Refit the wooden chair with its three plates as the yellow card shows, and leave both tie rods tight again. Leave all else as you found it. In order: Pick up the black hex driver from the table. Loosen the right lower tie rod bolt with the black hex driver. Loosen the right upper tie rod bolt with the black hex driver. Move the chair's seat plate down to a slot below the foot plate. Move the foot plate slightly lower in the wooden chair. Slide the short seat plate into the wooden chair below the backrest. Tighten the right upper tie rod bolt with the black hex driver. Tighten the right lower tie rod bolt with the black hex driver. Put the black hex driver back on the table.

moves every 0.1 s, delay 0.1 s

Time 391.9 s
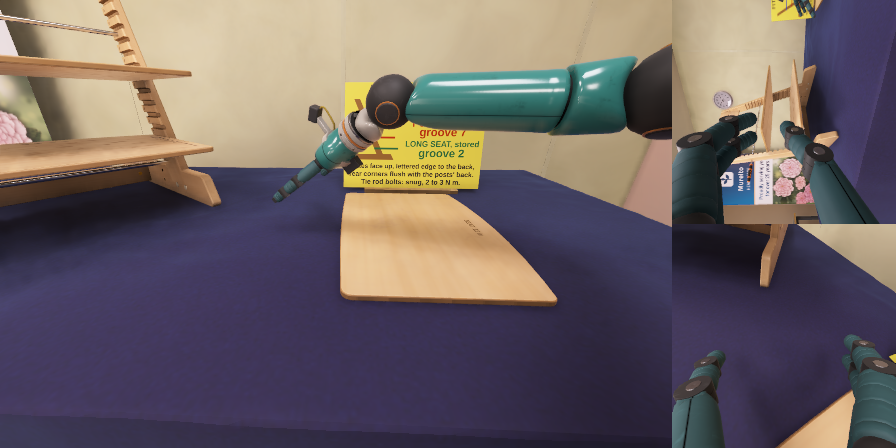C524 R483536388440563550553484583126t500425645i512573647m488574646e587495330 L391505253509501600495600500025t500504652i512462647m488462647e406490124 E454524

R524491530490526502500e494473511
R524488528492525502500e495476509
R524486525495523503500e496478507
R523488522496521503500e497481505
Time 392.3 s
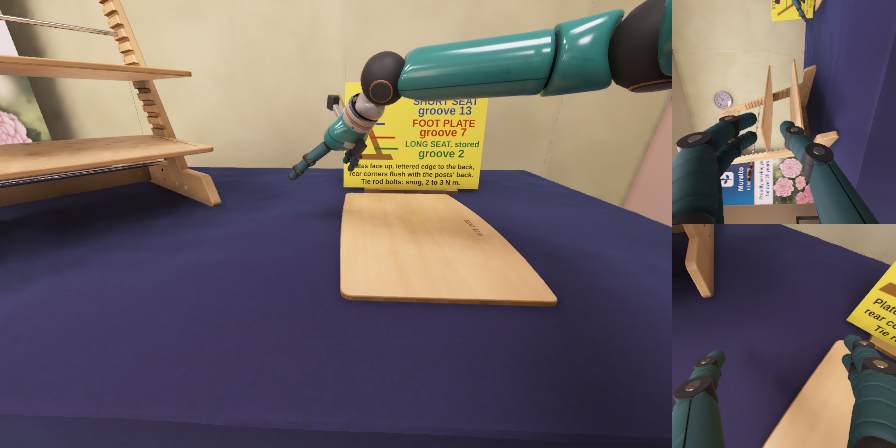C524 R494532401460570559581497559126t500425645i512573647m488574646e584484335 L391505253509501600495600500025t500504652i512462647m488462647e406490124 E454524

R521486520497518503500e498484503
R517488515498515503500e499487502
R514491511499512502500e499488502
R510493508500508501500e498492502
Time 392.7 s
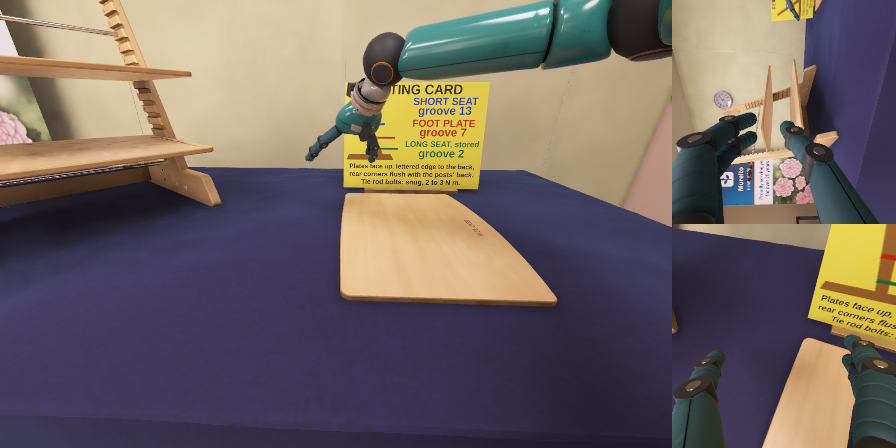C524 R503527410474572565594503534126t500425645i512573647m488574646e583477336 L391505253509501600495600500025t500504652i512462647m488462647e406490124 E454524

R506496505500505501500e500496500
hold
hold
hold
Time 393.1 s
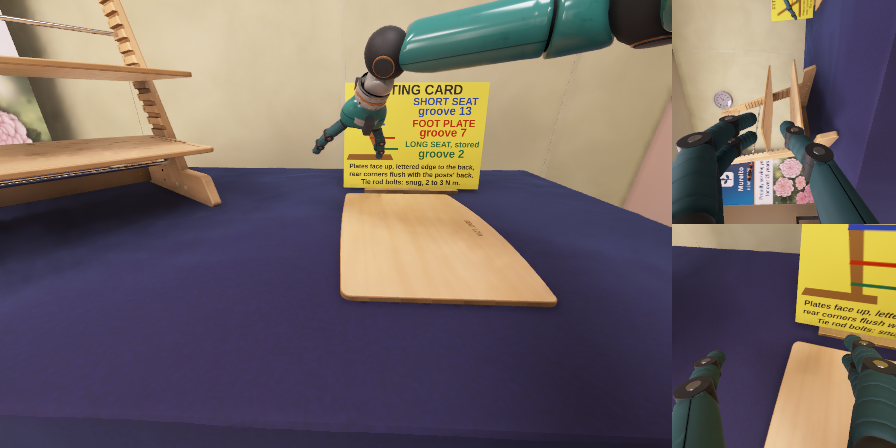C524 R506525413479572566597505525126t500425645i512573647m488574646e583474337 L391505253509501600495600500025t500504652i512462647m488462647e407490124 E454524

hold
R500502502t500505500i500496500m500495500
R500505505t500512500i500489500m500488500
R500510508t500512500i500489500m500488500
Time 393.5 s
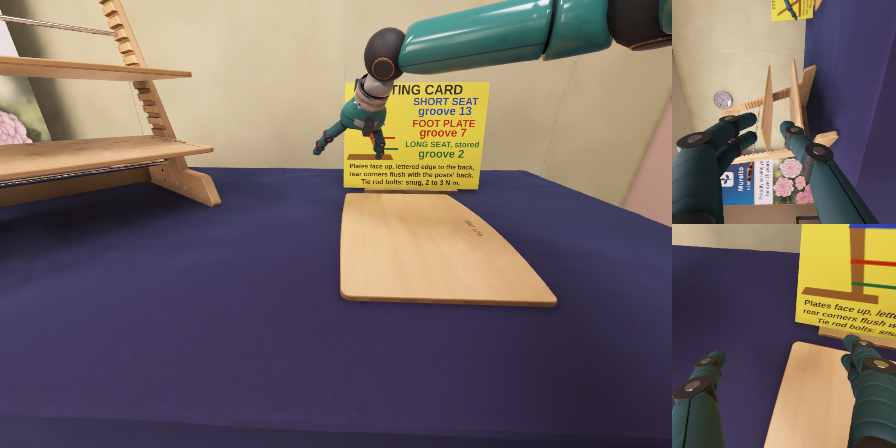C524 R506526413479572566597505526126t500428646i512571647m488571647e583475337 L391505253509501600495600500025t500504652i512462647m488462647e407490125 E454524

R500515512t500510500i500490500m500489500
R500519515t500507500i500490499m500489500
R501521517t500506500i500490500m500489500
R501521518t500505500i500490500m500489500
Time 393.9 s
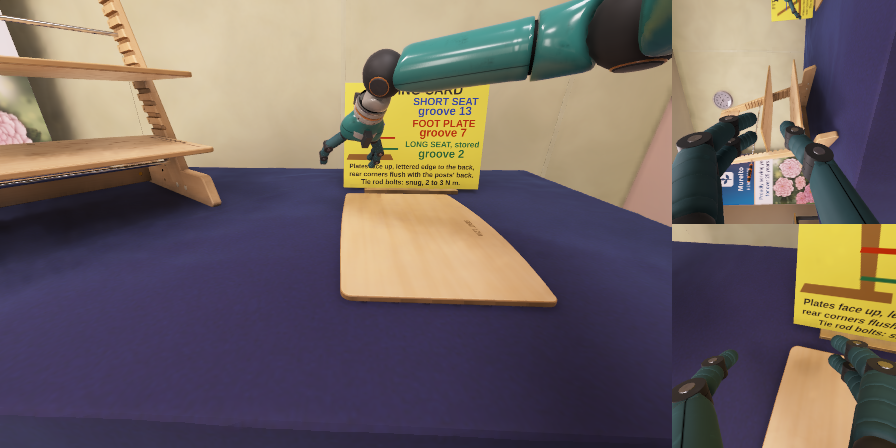C524 R506533419479572566597505526099t500440646i512557647m488556647e580480337 L391505253509501600495600500025t500504652i512462647m488462647e406490124 E454524

R501521518t500506500i500489500m500489500
R501519516t500507500i500489500m500495500
R501516514t500508500i500496500m500495500
R500511510t500508500i500496500m500496500
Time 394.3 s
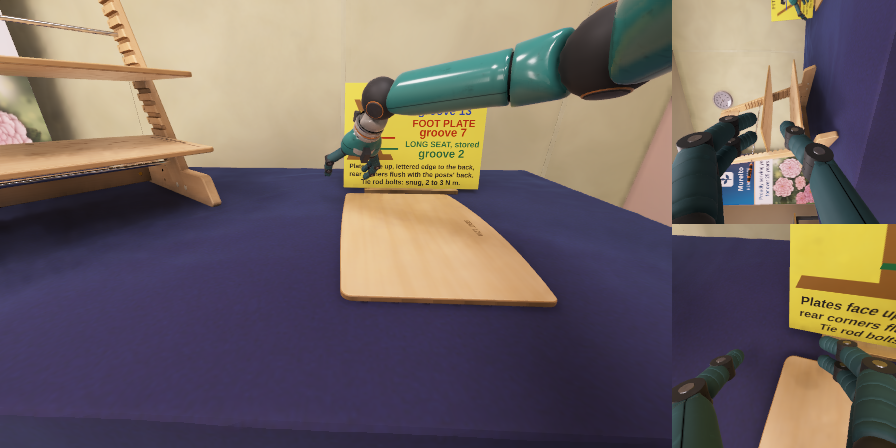C524 R507542426479572566596505526081t500448646i512545647m488546647e575487338 L391505253509501600495600500025t500504652i512462647m488462647e407490124 E454524

R500507506i500500499m500500499
R501504503t500505500i500492499m500493500
R500501501t500500499i500498500m500499500
Rt500503499
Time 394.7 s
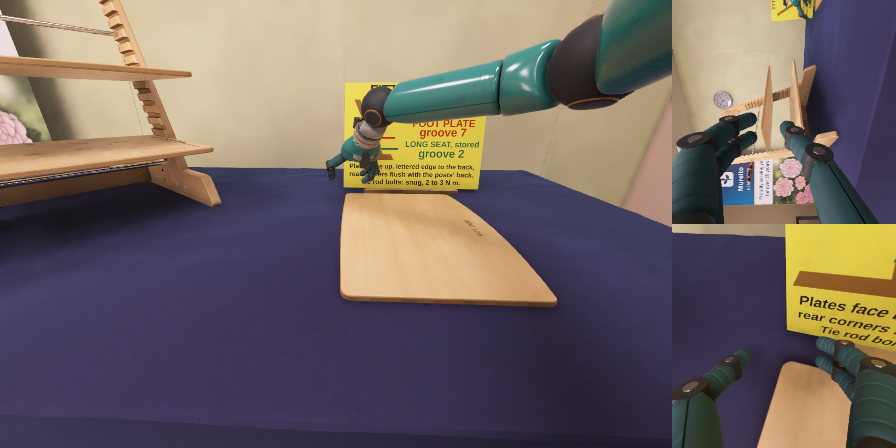C524 R507545429479572566596505526070t500455646i512541646m488542646e572490338 L391505253509501600495600500025t500504652i512462647m488462647e406490124 E454524

Rt500508499i500495500m500494500
Rt500502500i500501500m500501500
Rm500501500
hold
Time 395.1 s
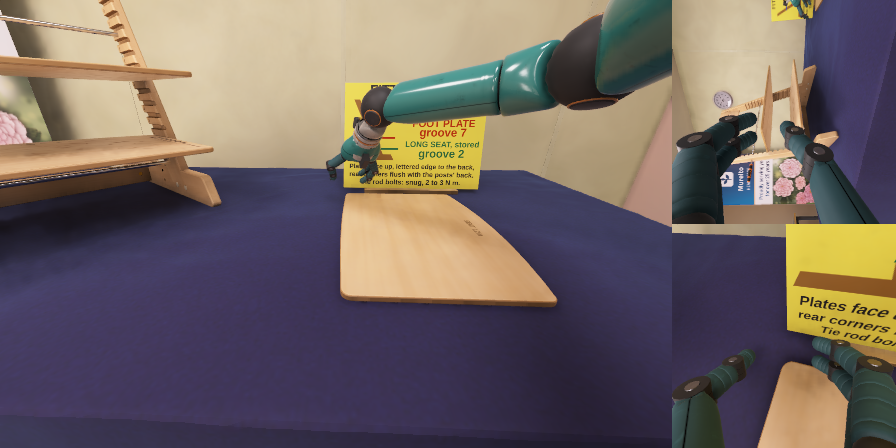C524 R507545429479572566596505526063t500459645i512539647m488539647e572490338 L391505253509501600495600500025t500504652i512462647m488462647e407490124 E454524

hold
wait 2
R500502502
R501504504
R501507505
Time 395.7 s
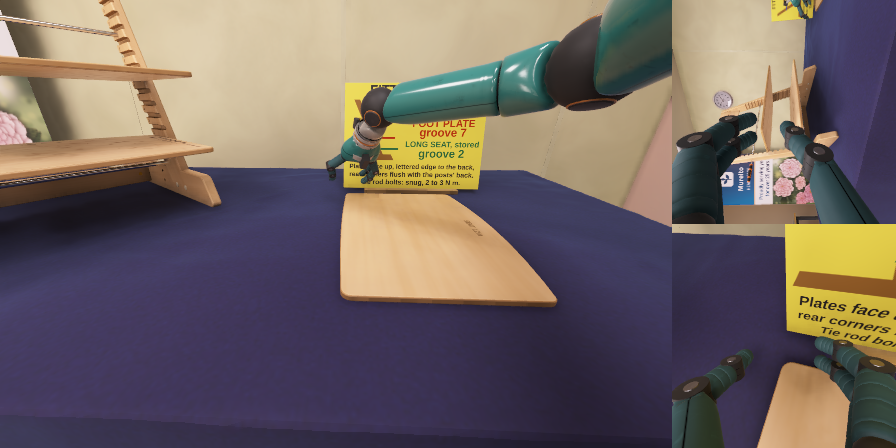C524 R507545429479572566596505526068t500457645i512542647m488542647e572490339 L391505253509501600495600500025t500504652i512462647m488462647e407490124 E454524

R500510506
R501511507
R501510506
R500508503
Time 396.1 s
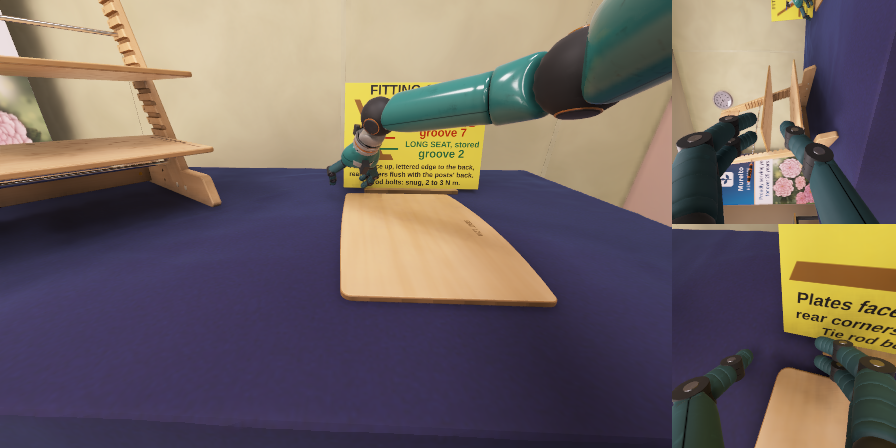C524 R507549432479572566596505526068t500457645i512542647m488542647e569492339 L391505253509501600495600500025t500504652i512462647m488462647e407490124 E454524

R500505501
hold
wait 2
R500501500
R500502501
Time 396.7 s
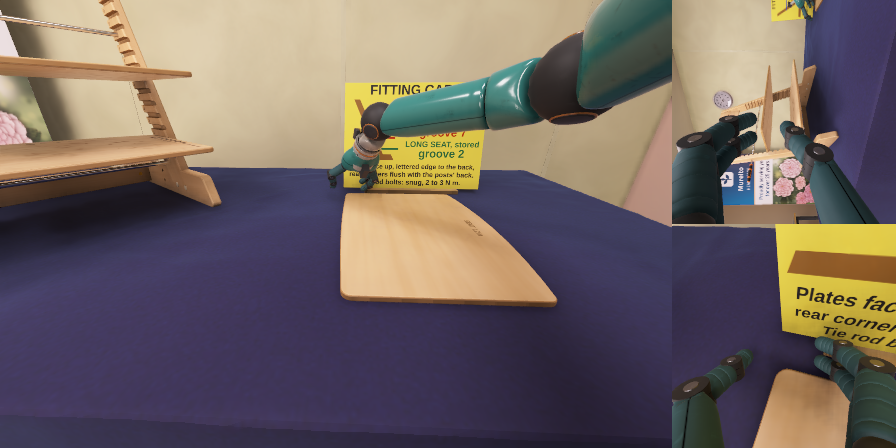C524 R507551432479572566596505526068t500457645i512542647m488542647e568494339 L391505253509501600495600500025t500504652i512462647m488462647e407490124 E454524

hold
hold
R500500499
hold
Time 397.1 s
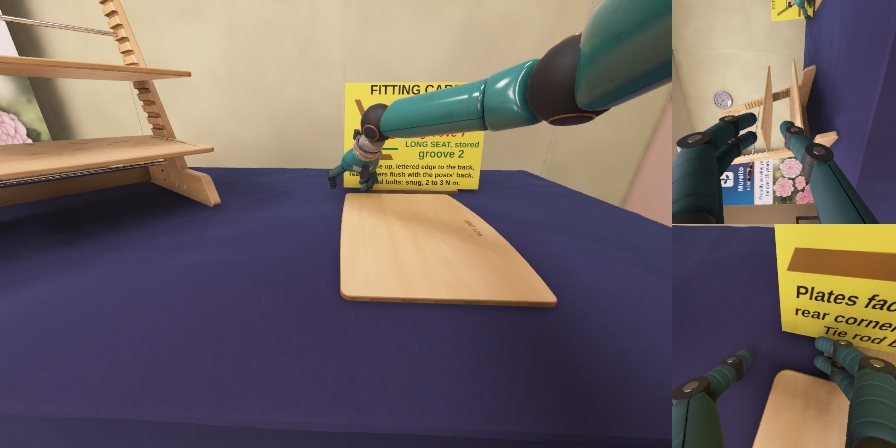C524 R507552432479572566596505526068t500457645i512542647m488542647e568494338 L391505253509501600495600500025t500504652i512462647m488462647e406490124 E454524

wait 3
R500501500
R500502500
R500502500
hold
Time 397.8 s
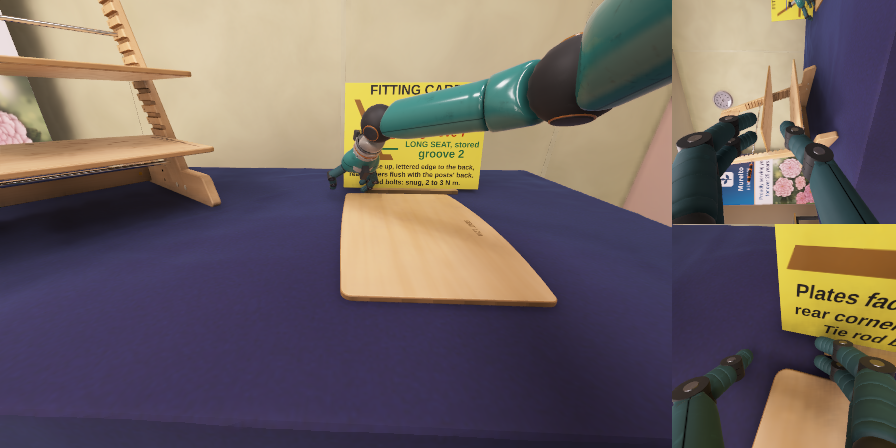C524 R507552432479572566596505526068t500457645i512542647m488542647e568494338 L391505253509501600495600500025t500504652i512462647m488462647e407490124 E454524

hold
R500501500
R500502500
R500502500
hold
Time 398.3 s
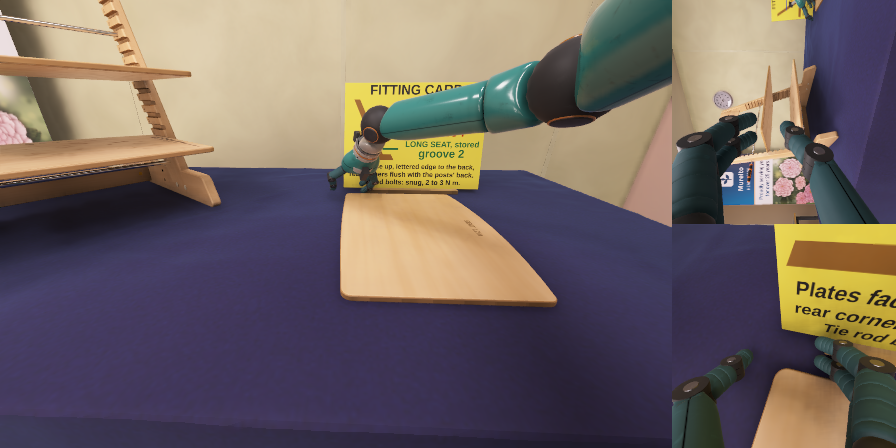C524 R507553432479572566596505526068t500457645i512542647m488542647e568495338 L391505253509501600495600500025t500504652i512462647m488462647e407490124 E454524

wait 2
R500501500
R500502500
R500502500
hold
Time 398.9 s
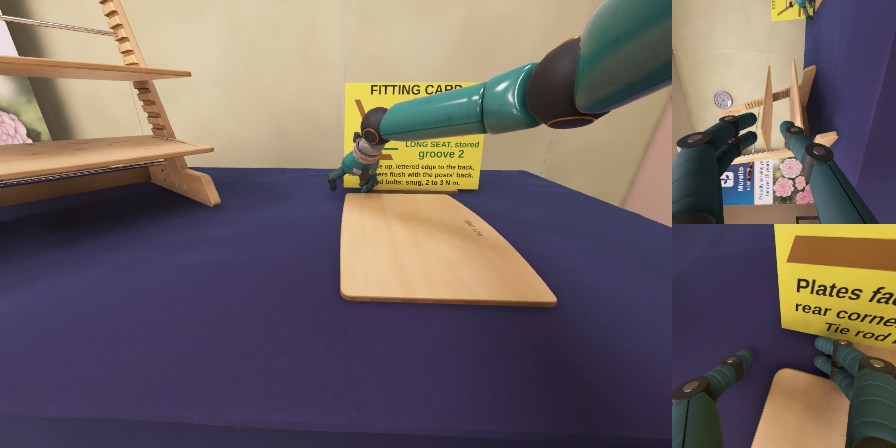C524 R507553432479572566596505526068t500457645i512542647m488542647e567495338 L391505253509501600495600500025t500504652i512462647m488462647e407490124 E454524

hold
R500502500
R500503500
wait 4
B499501500
Rm500501500 B497501500
B496502500
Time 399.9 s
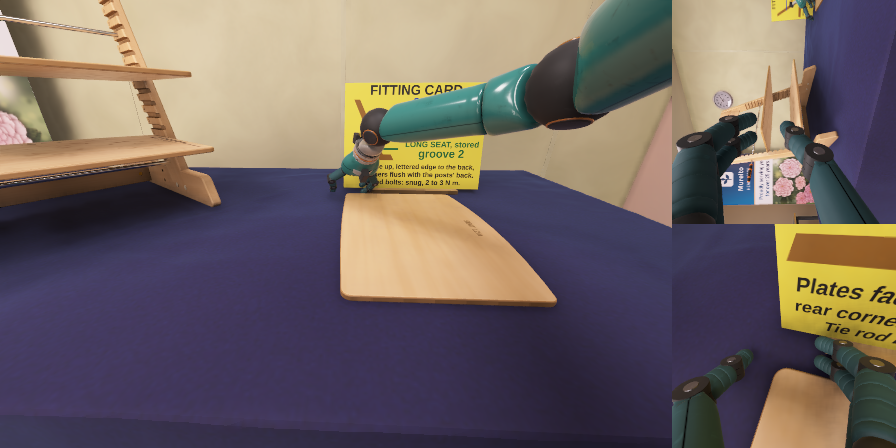C524 R507554432479572567596504526068t500457645i512542647m488542646e567495338 L391505253509501600495600500025t500504652i512462647m488462647e407490124 E454524

B495503500
B494503500
B493504500
B493504500
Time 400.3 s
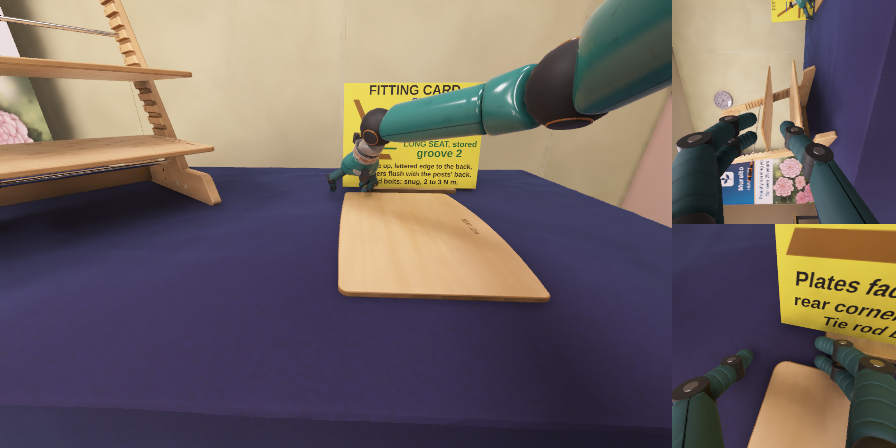C524 R507554433479571567596504526068t500457645i512542647m488542646e567495338 L391505253509501600495600500025t500504652i512462647m488462647e407490124 E454524

R501503498 B492505500
B491505500
Rm500501501 B491505500
B491505500
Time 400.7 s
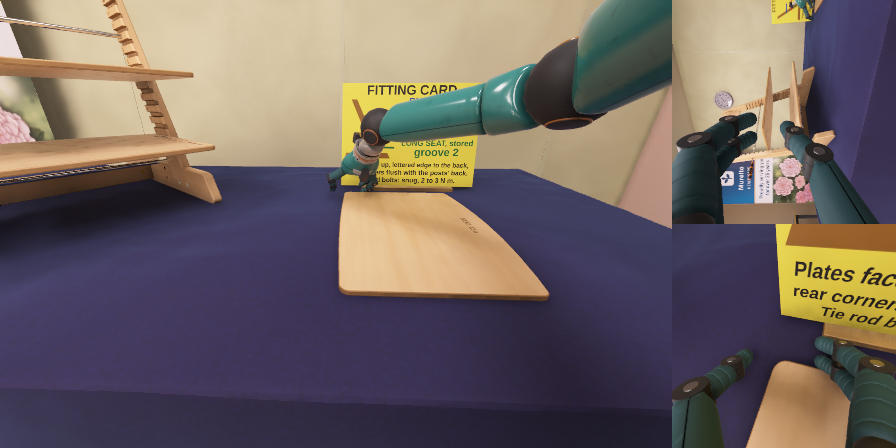C524 R507554433479571567596504527068t500457645i512542647m488542646e567495338 L391505253509501600495600500025t500504652i512462647m488462647e407490124 E454524

B491505500
B491505500
B492504500
Rm500500499 B493504500
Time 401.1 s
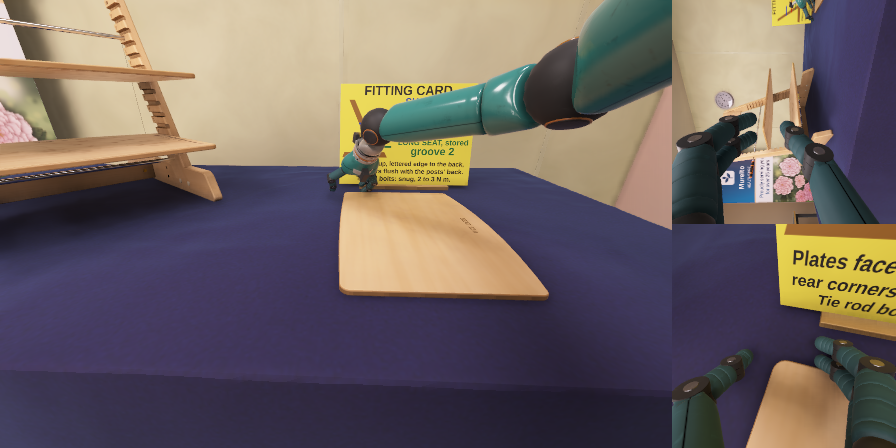C524 R507553433478571567596504527068t500457645i512542647m488542647e567495338 L391505253509501600495600500025t500504652i512462647m488462647e407490124 E454524

B494504500
B495503500
B495502500
B496502500
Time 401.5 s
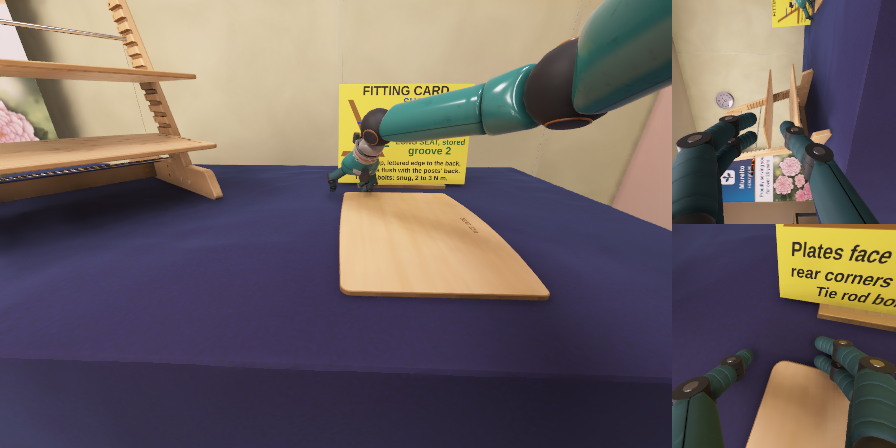C524 R507554433478571567596504527068t500457645i512542647m488542647e567495338 L391505253509501600495600500025t500504652i512462647m488462647e407490125 E454524

hold
Rm500502500
B499500500
B498501500
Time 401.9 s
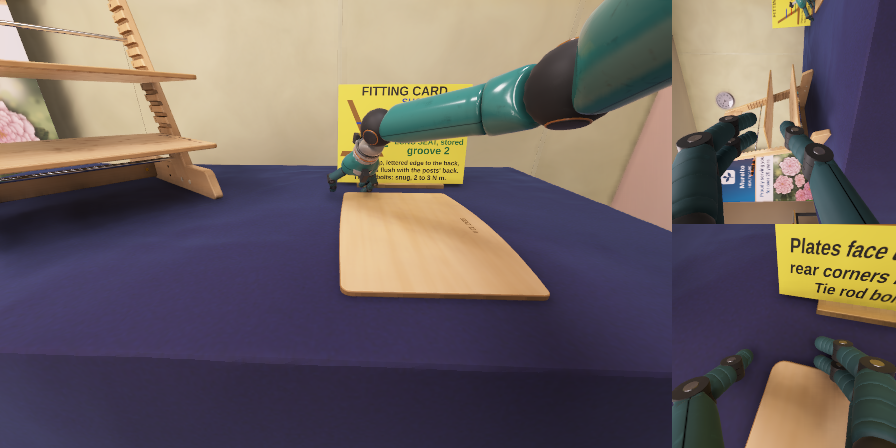C524 R507554433478571567596504527068t500457645i512542647m488542646e567495338 L391505253509501600495600500025t500504652i512462647m488462647e407490125 E454524

B497502500
B495503500
B494503500
B493504500
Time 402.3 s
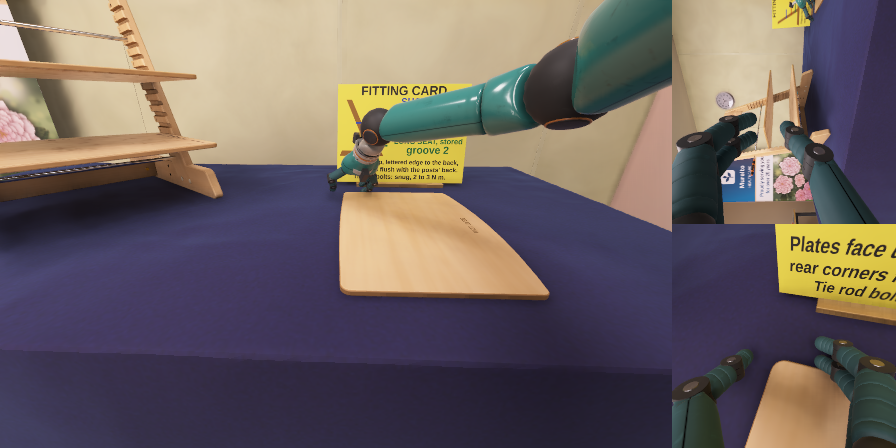C524 R507554433478571567596504527068t500457645i512542647m488542647e567495338 L391505253509501600495600500025t500504652i512462647m488462647e407490124 E454524

B492504500
B492505500
B492505500
B491505500
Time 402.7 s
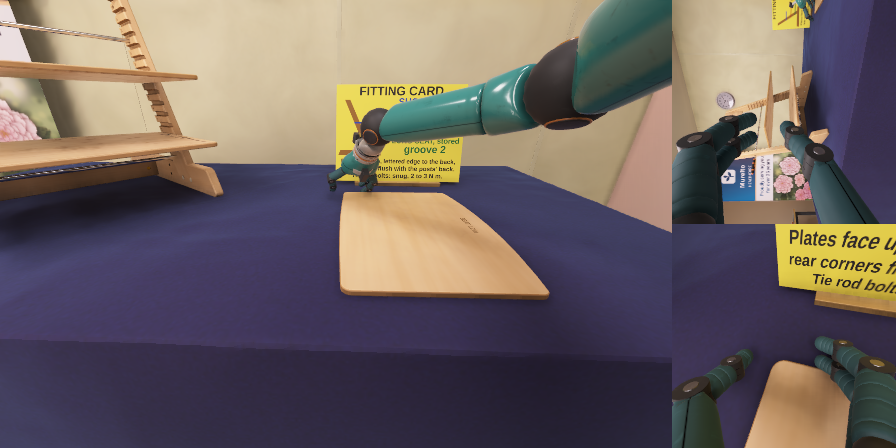C524 R507554433478571567596504527068t500457645i512542647m488542647e567495338 L391505253509501600495600500025t500504652i512462647m488462647e406490124 E454524

B491505500
B491505500
B492504500
B493504500
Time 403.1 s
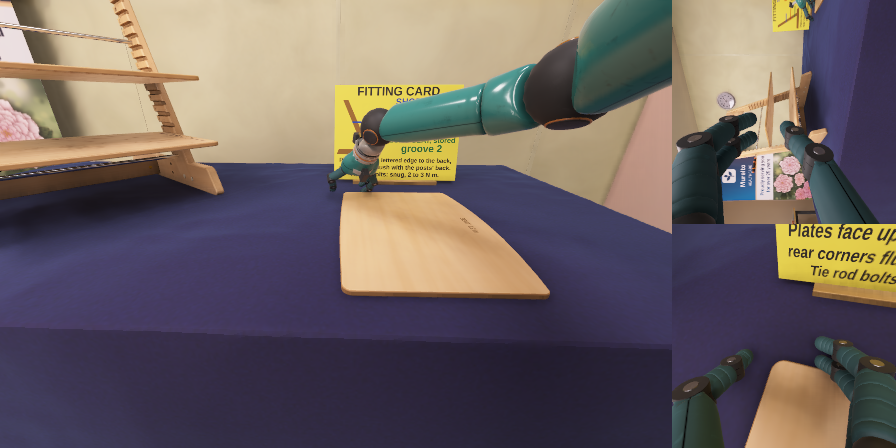C524 R507554433478571567596504527068t500457645i512542647m488542647e567495338 L391505253509501600495600500025t500504652i512462647m488462647e406490124 E454524

B494504500
B495503500
Rm500501500 B496502500
Rm500500499 B497502500
